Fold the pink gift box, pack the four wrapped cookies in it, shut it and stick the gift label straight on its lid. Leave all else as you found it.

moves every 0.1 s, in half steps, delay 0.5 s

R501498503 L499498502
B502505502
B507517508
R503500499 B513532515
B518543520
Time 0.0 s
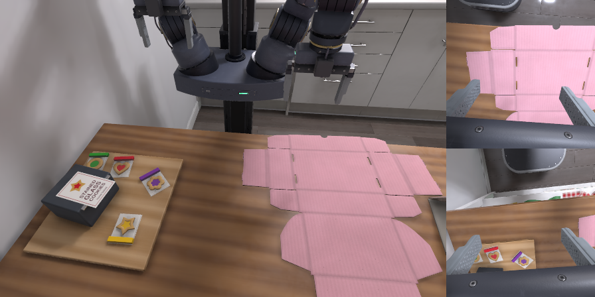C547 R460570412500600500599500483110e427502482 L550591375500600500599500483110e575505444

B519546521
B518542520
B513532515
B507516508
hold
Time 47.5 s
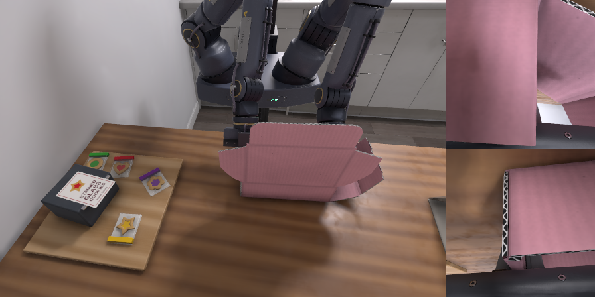C547 R508637353494580440600500490010e522524428 L563635342493565424600500490002e580521403

hold
hold
R501512498 L501504503493500500511
R501504498 L501502503493500500510
R500502500 L501500503
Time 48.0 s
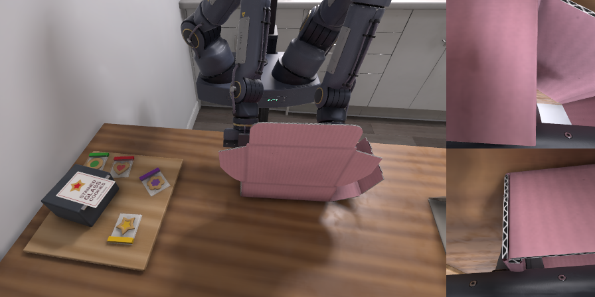C547 R508638354494581442600500490010e520524427 L563635342493565424600500491002e580521403

hold
hold
L502500504500500500500
L502478515513500498500
L505450526528500496500
L508430533535500495500
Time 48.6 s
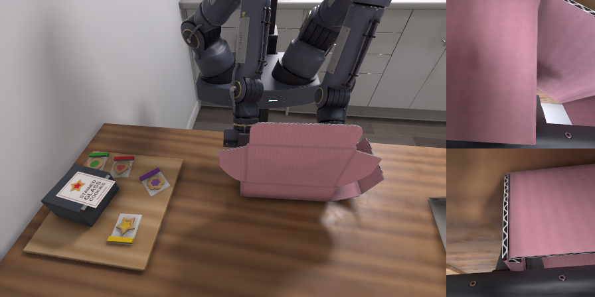C547 R508638353494581442600500490010e521524428 L563634341493564424600500491012e580521403

R500504500 L513428533537500496500
L528424531536500498500
R500504500 L547420526535500500500
L577438515529500498500
L598464500524500495500
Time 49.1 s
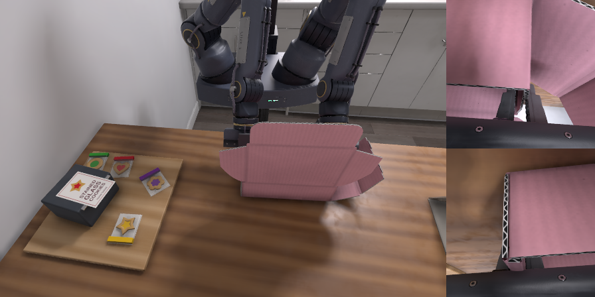C547 R508638353494581442600500491010e521523428 L564630344494571430600499491012e580515411

L611486489521498496500
L607502484517498499500
L573536487510500499500
L536572494
L507568500
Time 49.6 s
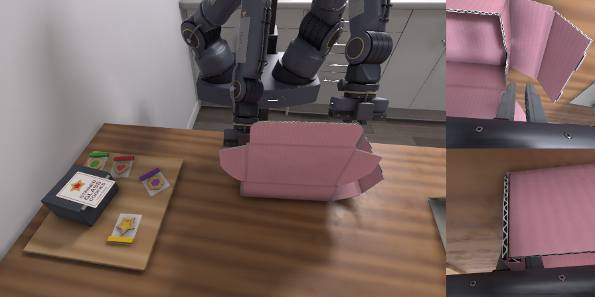C547 R508637353494581441600500491010e521524428 L574612351495589454599500490012e572503432

hold
L498502503
L498498503
L496498502500500500540
L484490504502500508540
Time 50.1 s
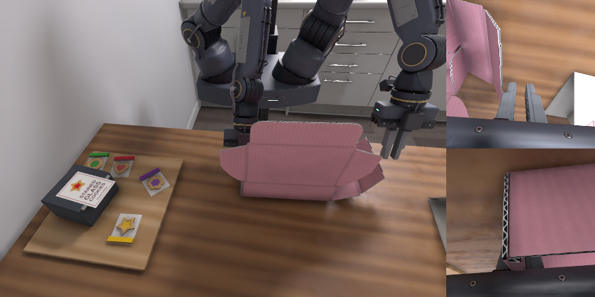C547 R508638353494581442600500491010e520523428 L595620348497594466600500490012e581509419

L464480509502500515540e503492514
L453476509503498523539
L447482508503500527500
L445492507503500530500
L439502508503500530500
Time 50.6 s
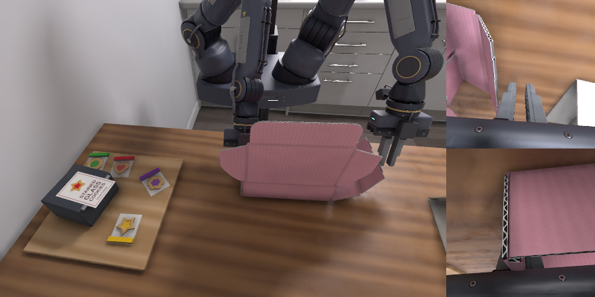C547 R508638353494581442600500491010e521523428 L595621348497594466600500490012e581509420

L435506508503500530500
L435506508502500529500
L437508509502500524500
L437508509503500523500
L442516507503502518500
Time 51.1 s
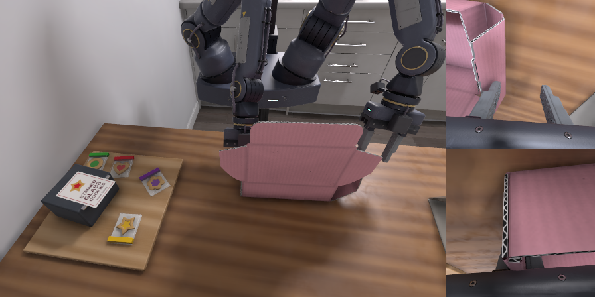C547 R508638353494581442600500491010e521523428 L584617349479592468598519491054e585507422

L452528506500502512500
L466540506e496520467
L481542505500500500496
L489538503500500496500
L495530501499500490500
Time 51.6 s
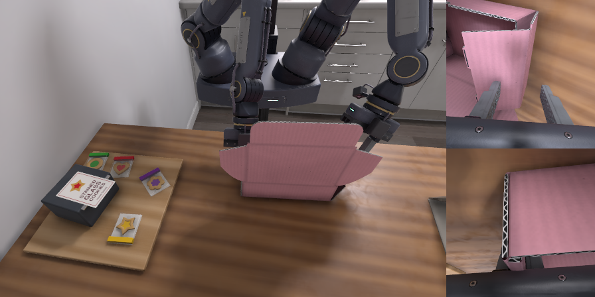C547 R508638353494581442600500491010e521523428 L567620351456585470590544492054e591510419

L497522501498500485500
L496518500499500483491
L497516498494498483500
L497512498489498484500
L498512496484496484500
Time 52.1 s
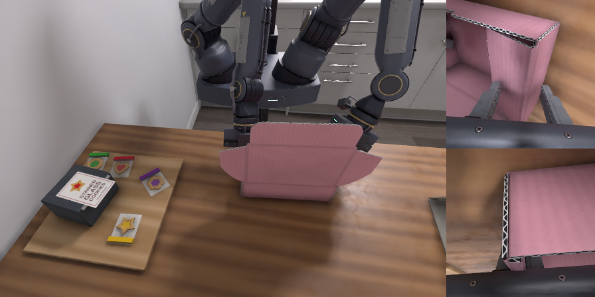C547 R508638353494581442600500491010e521523428 L561628352454583470588546492050e590514413

L499510495485496482490
L501510494483496481500
L497508493482498483500
L501506494481498484500
L502504492480496483488
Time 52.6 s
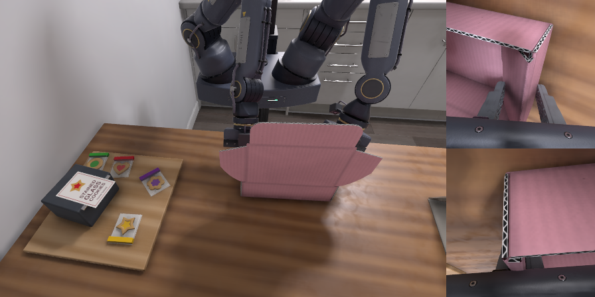C547 R508638353494581442600500491010e521524428 L561633351467588465594532491042e587514412

L505504491482496483500
L502502492485498486500
L503502495488500488500
L507502497488500488490
L509502496492500490500
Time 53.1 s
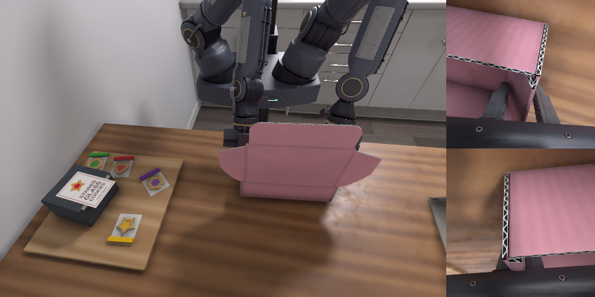C547 R508638353494581442599500490010e521524428 L562635350483585451598514490030e599519410

L511502497
L511502497
hold
hold
L507500497498498499490
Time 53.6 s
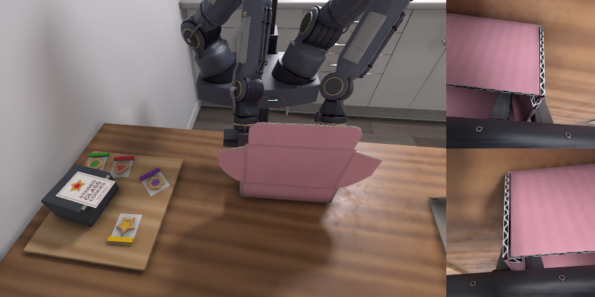C547 R508638353493581442599500489010e521524428 L563635349493580441600501490019e600521407

hold
hold
L504500498499498497493
hold
L501504498
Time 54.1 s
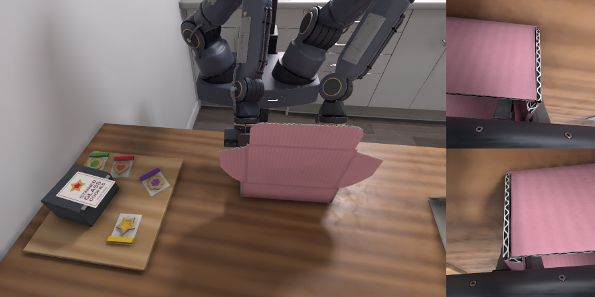C547 R508637353494581441599500490010e521524428 L563636349493580441599501490017e600521407

L501512498
L501516498
L501520498500498500500
L500524500
L500526500
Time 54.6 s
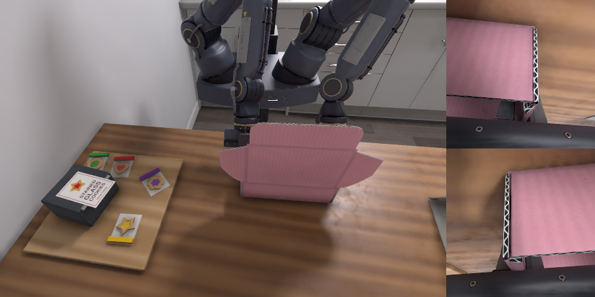C547 R508637353494581441599500490010e521524428 L564636349494580441600500490012e600522407

L498528499
L498530499
hold
hold
hold
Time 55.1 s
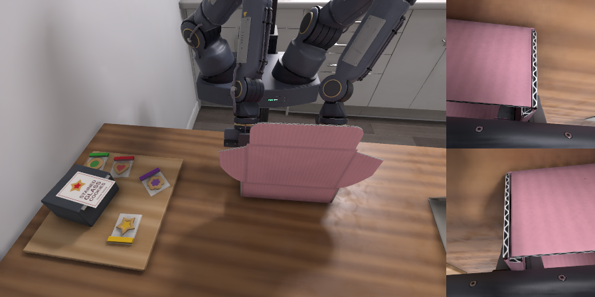C547 R508637353494581441599500490010e521524428 L564637349494580440600500491010e600522406

R501498503496498500521 L498506496496502500520
R501494503 L498492496
R501492503 L498490496
R500490507 L499486502
R502462529497498501500 L503462527e514476531
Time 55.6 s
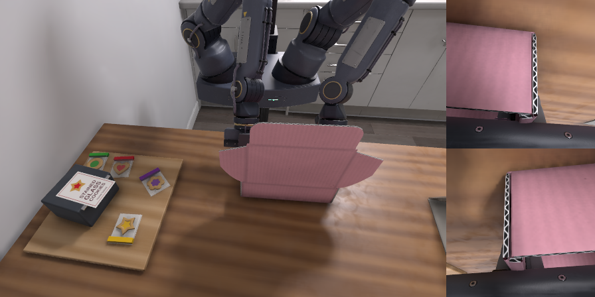C547 R508637353494581441599500489010e521524428 L564638349495581442600500491010e599523406

R503430553 L504432549e510448569
R506410569 L505414566
R501416566502500501540 L505420561
R488442540509500501540 L514444539506500501500
R475472511514500499540 L522472513512500503500
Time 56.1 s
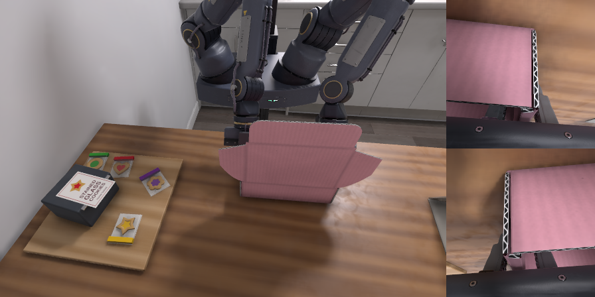C547 R508636354494580441600500490031e522523430 L564637349494581442600500490030e599522407

R466488494520502498540 L524484495514500504500
R465486493520502498535e413478470 L526484495512500503500
R464484497520500498500 L528484496514500504500
R462488494519498500500 L535490493519500504500
R459492490519496500500 L540492487522502506500
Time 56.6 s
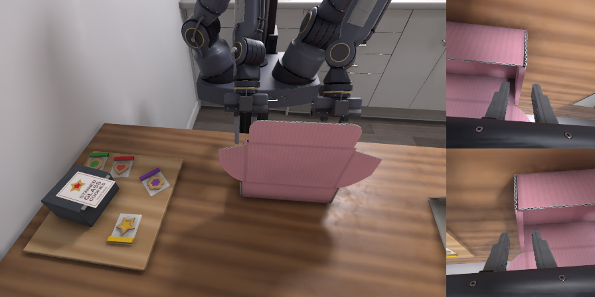C547 R509618368495581442600500491031e514509450 L567619362494581442600500490030e600508429

R458494489521496501500 L541494485525502505500
R455494490521494501500 L539496486522502506500
R437494484524486503500 L526496492516502505500
R409496476528474503500
R391498472527460505500
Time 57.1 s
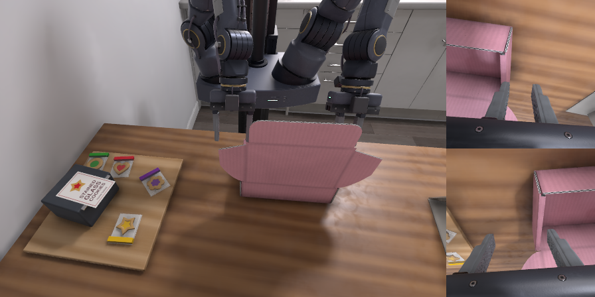C547 R499615365496591458600501492075e490504441 L575616360491589454599505491030e606507434

R385502471524450507500
R385504471521446508500
R389506471520446505500
R389506471520446502500
R394504472518448501500
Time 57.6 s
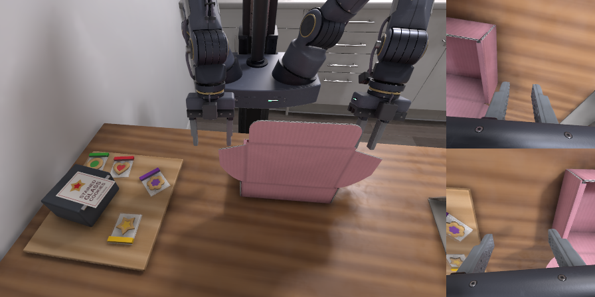C547 R485613361498597475600503502075e476506434 L583615357487594467599511491030e612510433

R427502482511464502500
R468500495
hold
hold
R502500501500500500500
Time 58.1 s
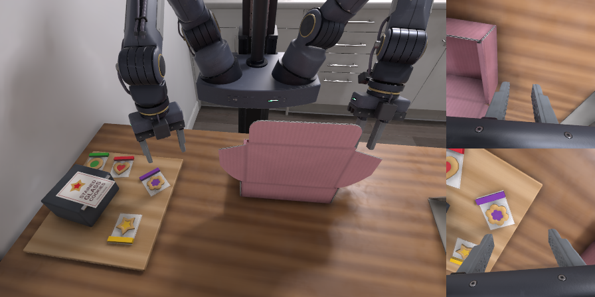C547 R456614353500600495588502547075e458514423 L582615357487594467599510491030e611510433

hold
R500514500
R497552501
R497586501
R497596501
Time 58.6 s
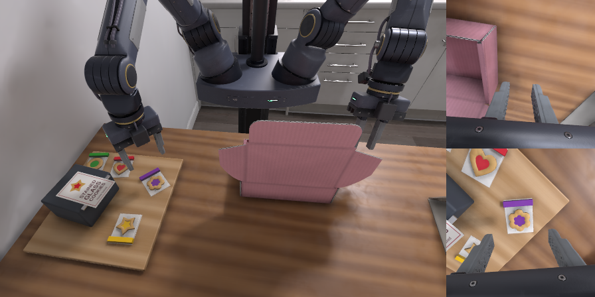C547 R447615351500600500579500561075e454518420 L582615357487594467599510491030e611510433

R499582502
R499556502
R499532502
R499514502
R501504503
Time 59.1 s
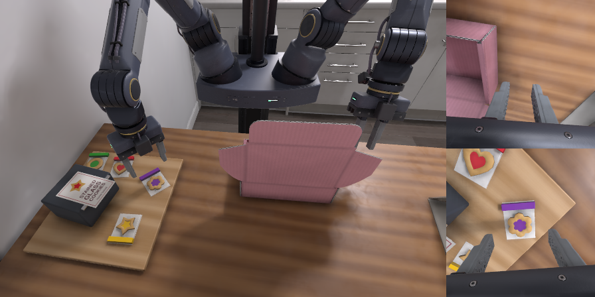C547 R447627350500600500579500561075e453524413 L582615357487594467599510491030e611510433

hold
R502498501500500500479
hold
R499498502
hold
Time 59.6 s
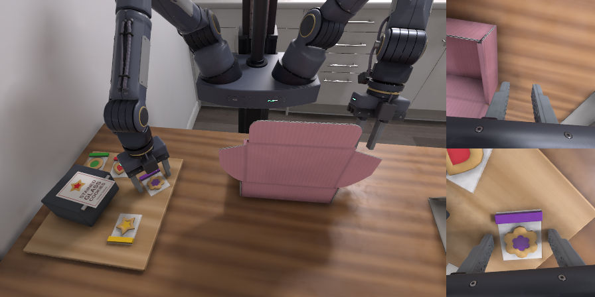C547 R446638350500600500579500561075e452528410 L582615357487594467599510491030e611510433

hold
hold
hold
hold
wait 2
R500452500
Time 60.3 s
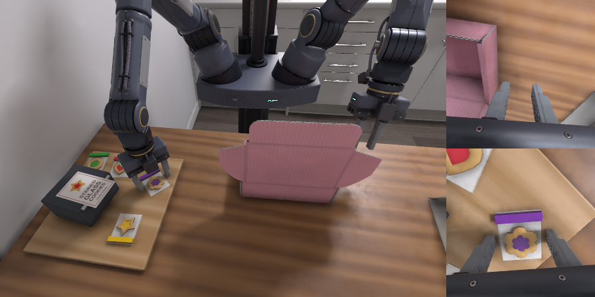C547 R446638350500600500579500561063e452528410 L582615357487594467599510491030e611510433

R502406501
R507382504500504500500
R518398508502508501500
R547428514500524500500e534462529
R579460524500540500500
R603484531500552500500
R613494532500556500500
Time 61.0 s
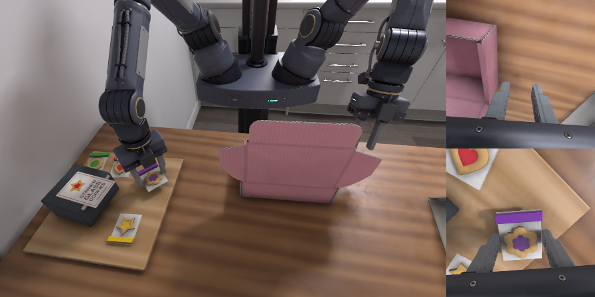C547 R446629350500600500579500561059e453524414 L582615357487594467599510491030e611510433

R620498534501558498500
R622500533501556498500
R622500526501548498500
R625500516500540500500
R628500504500526500500
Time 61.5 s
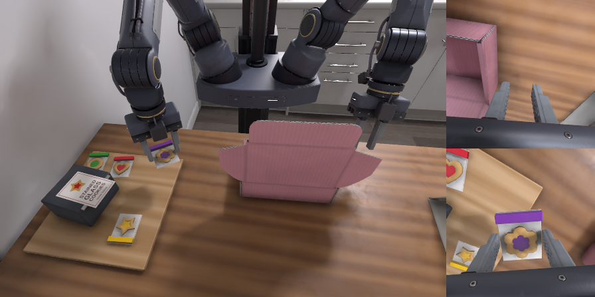C547 R464613355500600500594500534059e465513423 L582615357487594467599510491030e611510433

R631500494500514500500
R633500488
R634500486
R636500486
R635504485
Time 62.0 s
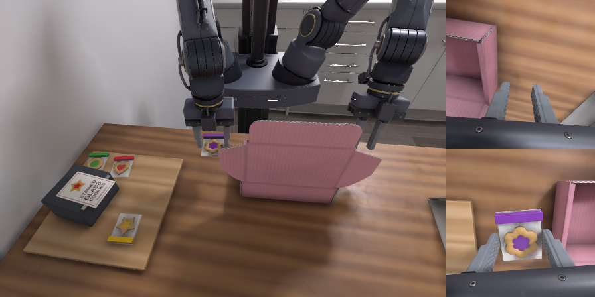C547 R495613361500600500600500492059e482511424 L582615357487594467599510491030e611510433

R618514486
R593528488
R554554490e546546481
R525580494
R505594496
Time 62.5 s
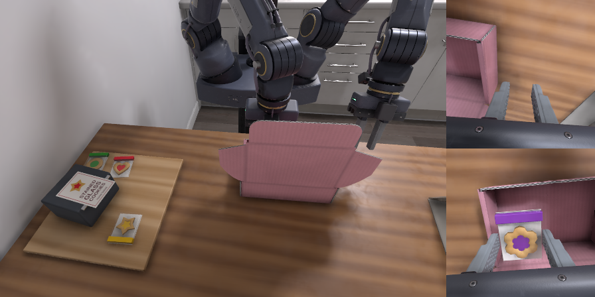C547 R530613357499600501599501488059e502520419 L582615357487594467599510491030e611510433

R498588499
R497570501
R497544501
R497520501
hold
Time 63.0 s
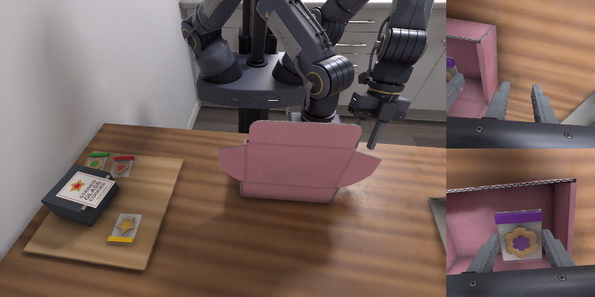C547 R547627354500600501599501488059e513532413 L582615357487594467599510491030e611510433

hold
hold
hold
hold
hold
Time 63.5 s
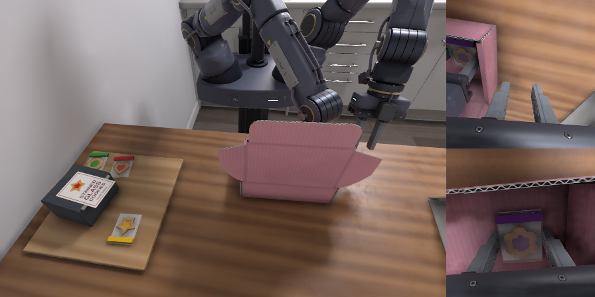C547 R547640354500600500599500488059e515537410 L582615357487594467599510491030e611510433

R496498502
hold
hold
hold
R499498502500500500511
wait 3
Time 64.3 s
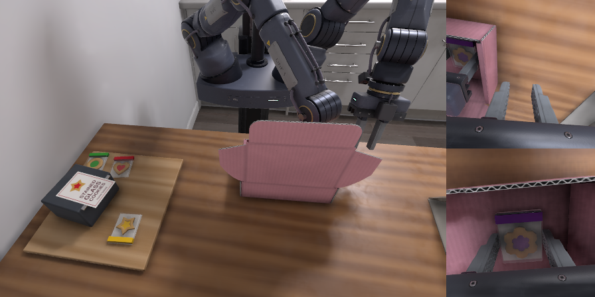C547 R547640354500600500599500488059e514537410 L582615357487594467599510491030e611510433

R500474504
R501432505
R501398505
R498388508
R479404508500500500506
R449432512
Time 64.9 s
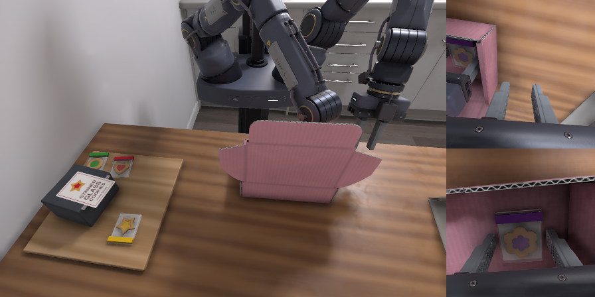C547 R547640354500600500599500488070e515537410 L582615357487594467599510491030e611510433

R413462513
R388484517
R373494518
R370496518
R370496518
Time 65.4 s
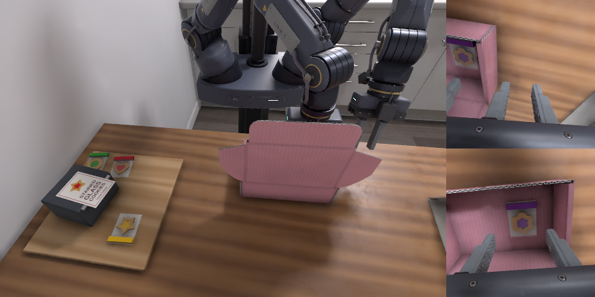C547 R543615356500600500599500488076e507523418 L582615357487594467599510491030e611510433

R368496519
R369498517
R371498514500498500500
R370500511500496500500
R368500510500496500500e444496511
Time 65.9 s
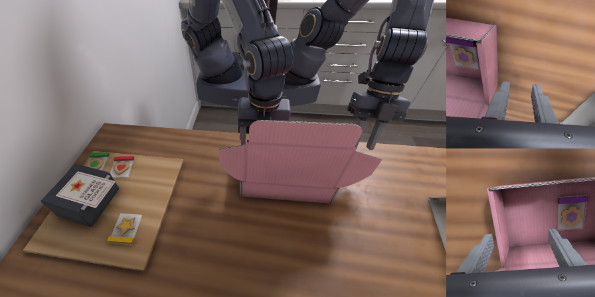C547 R512613360500600500599500489076e489513423 L582615357487594467599510491030e611510433

R369502509500494500500
R370502507499492502500
R369502506499492502500
R370502504500492500500
R371502505502492501500
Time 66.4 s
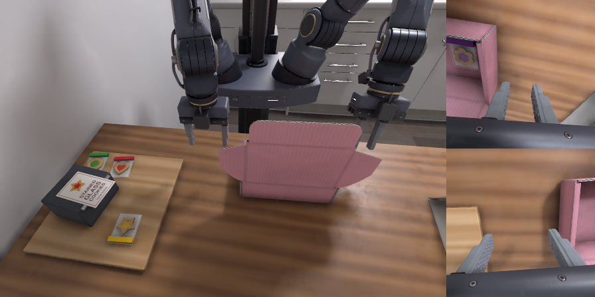C547 R482613363501600500600499490076e474510426 L582615357487594467599510491030e612510433

R369504506502492501500
R371502505499492502500
R370502504499494502500
R399502505499494502500
R449502504
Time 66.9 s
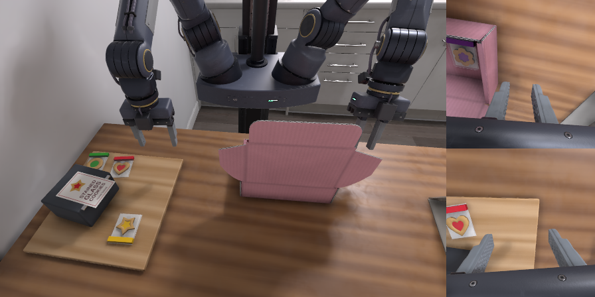C547 R449614364501600500600499497076e460511428 L582615357487594467599510491030e611510433

hold
hold
hold
hold
hold
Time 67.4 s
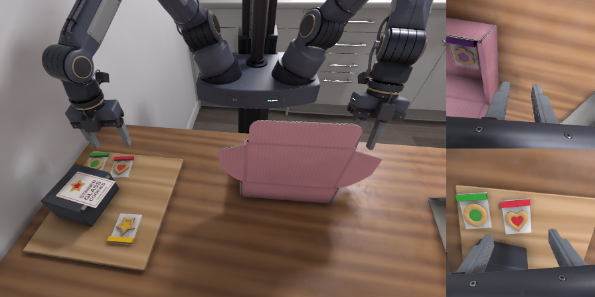C547 R419615365500600500600500504076e448516426 L582615357487594467599510491030e611510433

R503498502
hold
R502498501
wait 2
R499540502
R498580503
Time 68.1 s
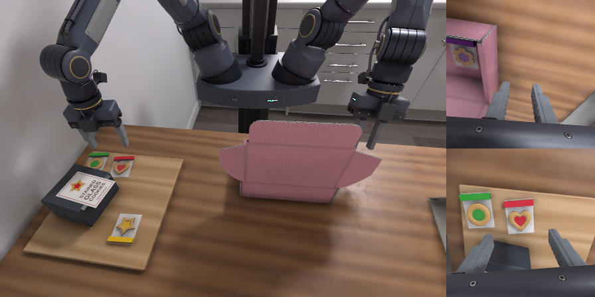C547 R419615365500600500600500503076e447516426 L582615357487594467599510491030e611510433

R498598503
R500586504
R501564503
R501542503
R500518500
hold
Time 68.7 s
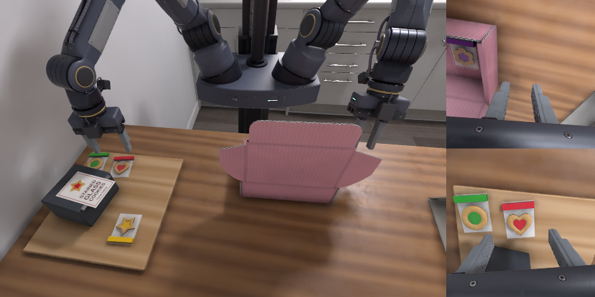C547 R419623365500600500600500503076e446519423 L582615357487594467599510491030e611510433

hold
R501498503500500500479
hold
hold
hold
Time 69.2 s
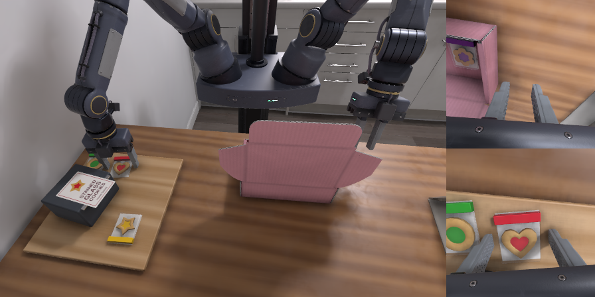C547 R419638365500600500600500504076e444526417 L582615357487594467599510491030e611510433

hold
hold
hold
R499498502500500500495
hold
hold
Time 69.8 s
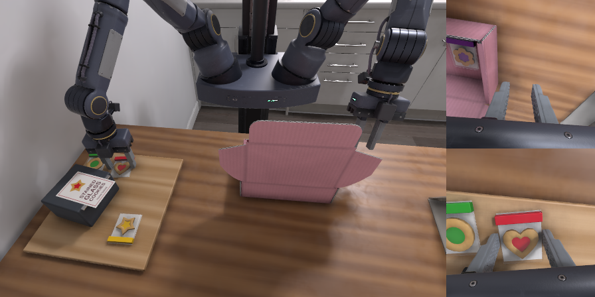C547 R419638365500600500600500504059e444526417 L582615357487594467599510491030e611510433

hold
R502454501
R502410501
R506384501
R515396502501502498500
R547426500501504498500
R579458500500506500500
R609480500500506500500e550474509
R625492497500506500500
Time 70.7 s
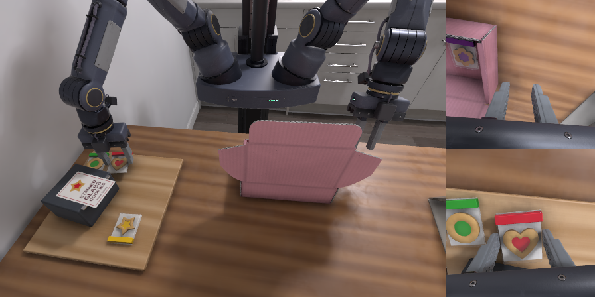C547 R419626365500600500600500503058e446519423 L582615357487594467599510491030e611510433

R632498497500508500500
R628500499500508500500
R629500498501508498500
R631500499501508498500
R634500498500508500500
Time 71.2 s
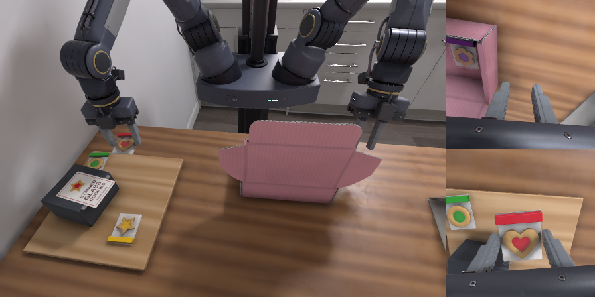C547 R433613364500600500600500500058e453513428 L582615357487594467599510491030e611510433

R634498498498506499500
R630500496498506499500
R628500492
R630500489501502498500
R631500487
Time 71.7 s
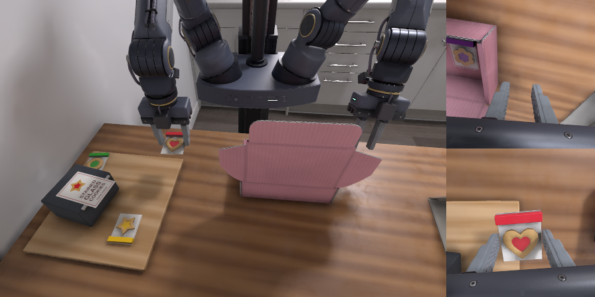C547 R470613363500600501600500492058e470509427 L582615357487594467599510491030e611510433

R628500485
R628500485498500499500
R626500484
R625502486
R610510486
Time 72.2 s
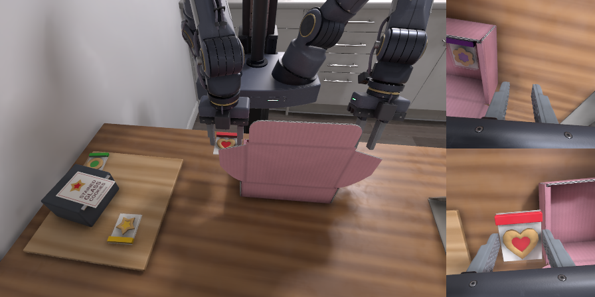C547 R501613361500600500599500488058e483511424 L582615357487594467599510491030e611510433

R589524490
R558550493
R526574495
R505584496e525542478
R498582496
